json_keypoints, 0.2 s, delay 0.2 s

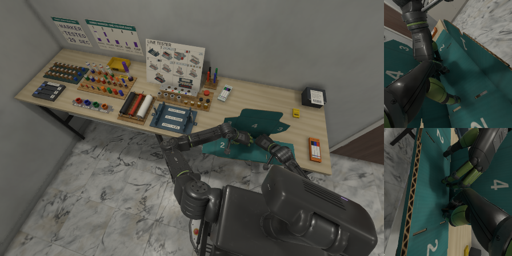R 489 -75 818, 46 -24 -85, 46 89 0, 0, tips 15 39 124, 19 50 123, 5 51 125, -12 50 122, -27 50 109. L 454 52 826, 25 -1 -97, -8 100 -3, 77, tips 20 -3 126, 23 -93 126, 4 -98 125, -13 -99 122, -28 -98 106. Base. Camera -34 202 1783, 47 15 -87, 27 -96 -2
{"right": {"points": [433.5, -45.9, 920.0, 484.1, -83.8, 817.6, 493.4, -66.1, 817.5], "thumb": [14.9, 38.7, 123.8], "index": [18.8, 50.1, 123.4], "middle": [5.4, 50.5, 124.7], "ring": [-12.5, 49.8, 121.6], "little": [-27.2, 49.6, 109.4]}, "left": {"points": [423.5, 53.4, 942.6, 449.8, 101.0, 825.1, 458.0, 3.9, 827.9], "thumb": [20.2, -3.4, 126.1], "index": [22.6, -93.4, 126.5], "middle": [4.0, -98.4, 125.4], "ring": [-12.7, -99.3, 121.7], "little": [-27.9, -97.9, 105.7]}, "base": [0.0, 0.0, 0.000]}

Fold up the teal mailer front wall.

{"right": {"points": [433.9, -47.6, 903.6, 481.7, -86.7, 800.3, 491.1, -69.0, 799.9], "thumb": [19.8, 72.9, 105.8], "index": [19.7, 35.4, 116.3], "middle": [4.8, 42.4, 119.5], "ring": [-11.6, 45.4, 119.7], "little": [-26.6, 48.5, 109.0]}, "left": {"points": [421.0, 98.9, 974.4, 417.2, 146.6, 850.1, 452.5, 37.2, 860.7], "thumb": [15.7, 11.6, 124.0], "index": [21.6, -105.4, 124.8], "middle": [4.1, -106.2, 125.4], "ring": [-12.7, -107.0, 121.6], "little": [-27.9, -104.7, 101.8]}, "base": [0.1, 0.0, 0.000]}
